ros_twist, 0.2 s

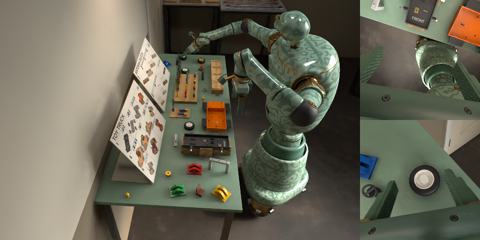R 616 -619 52, 62 -35 -70, -49 -87 0, 74. L 421 277 286, 0 0 -100, 0 -100 0, 110. Base. Camera 684 1204 1017, -1 -75 -66, -100 2 0

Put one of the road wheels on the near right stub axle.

right_twist: {linear: {x: 0.022, y: -0.021, z: 0.036}, angular: {x: 0.00, y: 0.00, z: 0.00}}
right_gripper: {position: 0.074}
left_twist: {linear: {x: 0.000, y: 0.000, z: 0.000}, angular: {x: 0.00, y: 0.00, z: 0.00}}
left_gripper: {position: 0.110}
cmd_vel: {linear: {x: 0.000, y: 0.000}, angular: {z: 0.00}}
